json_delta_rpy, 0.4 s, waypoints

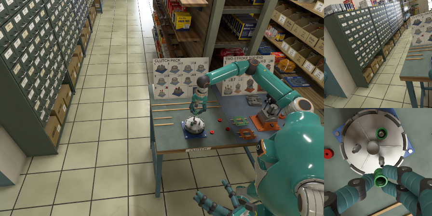R 522 -221 139, -1 -1 -100, 100 -1 -1, 7, tips 0 -12 145, 12 13 146, -12 12 146. L 361 335 337, 81 -58 -7, -56 -75 -35, 126, tips 0 75 145, 12 -74 147, -12 -74 147. Base. Camera 445 679 1011, 23 -68 -70, -93 -36 4

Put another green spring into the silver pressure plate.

{"right": {"position": {"x": 5.3, "y": 4.5, "z": -3.7}, "rotation": {"roll": -0.1, "pitch": -0.5, "yaw": 0.8}, "grip": 0.00, "thumb": {"thumb_x": 0.0, "thumb_y": 7.6, "thumb_z": -3.1}, "index": {"index_x": 0.0, "index_y": -5.5, "index_z": -2.4}, "middle": {"middle_x": 0.0, "middle_y": -5.0, "middle_z": -2.3}}, "left": {"position": {"x": -0.5, "y": -0.7, "z": 0.7}, "rotation": {"roll": 0.0, "pitch": -0.1, "yaw": 0.0}}, "base": {"forward": 0.1, "left": 0.1, "turn_left": 0.0}}
